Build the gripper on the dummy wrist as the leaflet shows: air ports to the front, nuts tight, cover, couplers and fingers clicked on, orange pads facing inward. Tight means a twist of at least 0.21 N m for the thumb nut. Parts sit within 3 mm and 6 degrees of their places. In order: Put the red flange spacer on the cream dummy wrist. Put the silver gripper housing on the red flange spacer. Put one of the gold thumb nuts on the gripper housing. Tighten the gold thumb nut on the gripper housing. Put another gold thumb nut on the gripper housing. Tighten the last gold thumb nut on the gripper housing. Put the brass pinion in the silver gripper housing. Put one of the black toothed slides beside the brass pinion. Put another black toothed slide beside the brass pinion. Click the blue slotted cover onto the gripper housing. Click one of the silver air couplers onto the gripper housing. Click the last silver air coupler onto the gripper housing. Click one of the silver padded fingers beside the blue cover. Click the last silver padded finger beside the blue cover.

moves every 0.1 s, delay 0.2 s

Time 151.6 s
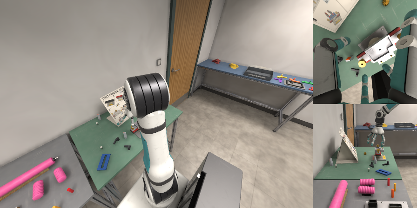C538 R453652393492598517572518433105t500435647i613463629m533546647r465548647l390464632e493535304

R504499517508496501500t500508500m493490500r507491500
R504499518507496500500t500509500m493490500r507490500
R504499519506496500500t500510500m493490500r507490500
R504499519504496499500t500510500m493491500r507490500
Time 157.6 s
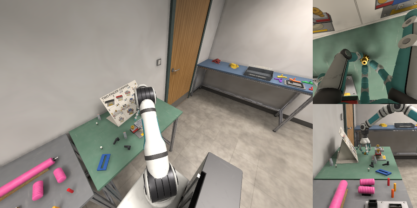C539 R464684442500600500598500479026t500479646i613463629m513517646r488517646l387463629e485573355

Rt500504500m497497500r503496500
Rt500504500m497496500
Rt500504500m497496500r503496500
Rt500504500m497496500r503496500
Rt500504500m497496500r503496500
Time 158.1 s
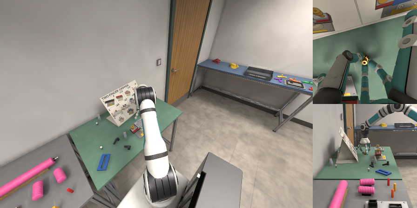C539 R464684442500600500598500479017t500484646i613463629m510514647r490513647l387463629e485573355

Rt500504500m497496500r500499500
Rt500501499m500499499r501499499
Rt500505497i498501502m497496497r503495497l502501502
Rt500509494i494502505m495492494r506491494l506502505
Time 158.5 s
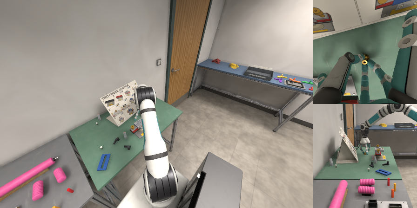C539 R464684442500600500598500479013t500486647i613463629m508511648r491512647l387463629e485573355

Rm495493495r506492495
Ri494502505l506502505
Ri494502505l506502505
Ri494502505l506502505
